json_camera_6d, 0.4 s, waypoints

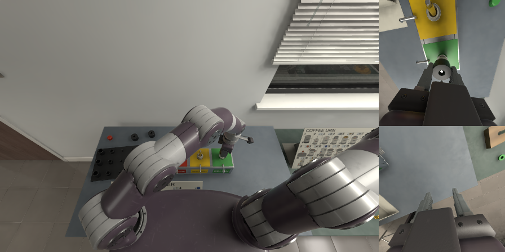R 437 296 708, 1 57 82, 96 22 -16, 52. L 181 128 839, -1 58 82, 34 -77 55, 42. Base. Head 0 55. Camera 1734, 0 -57 -82
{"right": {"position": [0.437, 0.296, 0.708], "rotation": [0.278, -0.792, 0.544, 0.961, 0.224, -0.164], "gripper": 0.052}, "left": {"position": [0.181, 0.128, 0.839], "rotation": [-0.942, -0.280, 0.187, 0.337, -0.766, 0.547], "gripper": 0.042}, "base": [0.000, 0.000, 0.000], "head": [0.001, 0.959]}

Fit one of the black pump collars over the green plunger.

{"right": {"position": [0.438, 0.296, 0.708], "rotation": [0.278, -0.791, 0.545, 0.961, 0.225, -0.164], "gripper": 0.052}, "left": {"position": [0.181, 0.144, 0.864], "rotation": [-0.942, -0.279, 0.189, 0.337, -0.768, 0.545], "gripper": 0.037}, "base": [0.000, 0.000, 0.000], "head": [0.004, 0.960]}
